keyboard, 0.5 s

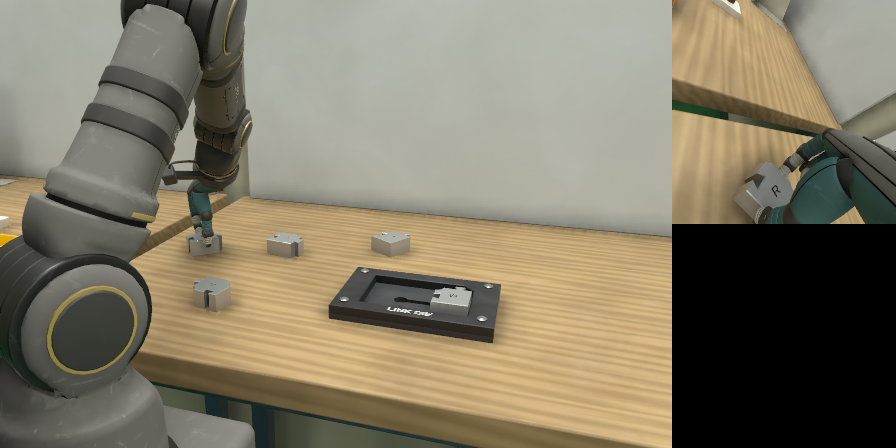R -209 313 901, 0 100 0, -44 0 90, 21, tips 13 16 104, 14 62 105, 5 37 56. Base. Camera 341, 0 31 95, 100 0 0

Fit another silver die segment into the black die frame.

> d79 r42 s58 e12 x15 middle 0 1 -3
